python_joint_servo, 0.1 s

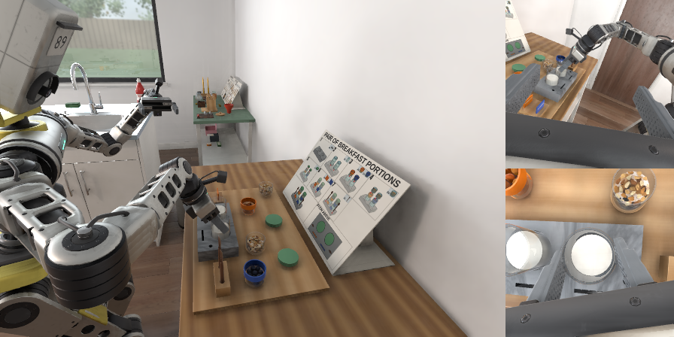R joints 88 70 -92 127 -120 74 66, 444 -268 89, 49 -3 -87, -6 -100 0, 55. L joints 41 41 -3 98 -49 88 -40, 409 183 312, -8 -99 -7, -99 7 8, 110. Torso joints 397. Base. Camera 226 -802 544, 47 77 -44, 86 -51 2
right.servo_j([1.532, 1.218, -1.606, 2.225, -2.094, 1.286, 1.147])
right.gripper.move(0.055)
left.servo_j([0.713, 0.710, -0.048, 1.718, -0.862, 1.544, -0.702])
left.gripper.move(0.110)
torso.move(0.397)
base.move(0.000, 0.000, 0.000)

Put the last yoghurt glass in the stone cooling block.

right.servo_j([1.530, 1.218, -1.608, 2.224, -2.097, 1.284, 1.148])
right.gripper.move(0.072)
